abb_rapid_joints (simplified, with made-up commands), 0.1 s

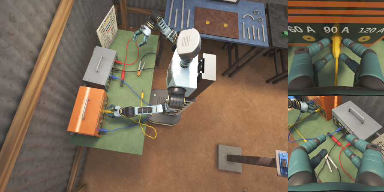R joints 10 39 25 144 86 -97 84, 387 -206 1156, 51 61 -60, 77 -64 0, 40, tips 19 -28 131, 19 28 131, -19 28 131, -19 -28 131. L joints -5 -6 15 115 12 -59 70, 534 298 885, 79 -1 -61, 0 -100 1, 25, tips 19 21 131, 19 -21 131, -19 -15 130, -19 16 130. Torso joints 738. Base. Camera 278 550 2204, 0 -31 -95, -99 -14 5
T_ROB_R: MoveAbsJ [10.1,39.3,24.9,143.7,86.2,-97.1,84.5], v10, fine, tool0;
T_ROB_R: g_MoveTo 39.7;
T_ROB_R: Set_thumb [18.6,-27.9,130.9];
T_ROB_R: Set_index [18.6,28.0,131.1];
T_ROB_R: Set_middle [-18.6,27.6,131.1];
T_ROB_R: Set_ring [-18.6,-28.1,131.0];
T_ROB_L: MoveAbsJ [-5.0,-6.3,15.4,114.9,11.6,-58.5,70.3], v10, fine, tool0;
T_ROB_L: g_MoveTo 25.4;
T_ROB_L: Set_thumb [18.6,21.0,131.0];
T_ROB_L: Set_index [18.6,-20.6,130.7];
T_ROB_L: Set_middle [-18.6,-15.3,129.8];
T_ROB_L: Set_ring [-18.6,16.3,129.6];
Set_torso [738.4];
Set_base [0.0,0.0,0.0];

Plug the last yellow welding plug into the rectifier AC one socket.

T_ROB_R: MoveAbsJ [10.2,39.3,24.8,143.8,86.2,-97.1,84.6], v10, fine, tool0;
T_ROB_R: g_MoveTo 40.0;
T_ROB_R: Set_thumb [18.6,-28.0,130.9];
T_ROB_R: Set_index [18.6,28.2,131.1];
T_ROB_R: Set_middle [-18.6,27.8,131.1];
T_ROB_R: Set_ring [-18.6,-28.3,131.0];
T_ROB_L: MoveAbsJ [-6.2,-3.8,15.9,118.5,17.0,-62.6,67.8], v150, fine, tool0;
T_ROB_L: g_MoveTo 25.2;
T_ROB_L: Set_thumb [18.6,21.4,131.0];
T_ROB_L: Set_index [18.6,-21.1,130.6];
T_ROB_L: Set_middle [-18.6,-20.3,130.8];
T_ROB_L: Set_ring [-18.6,20.3,130.6];
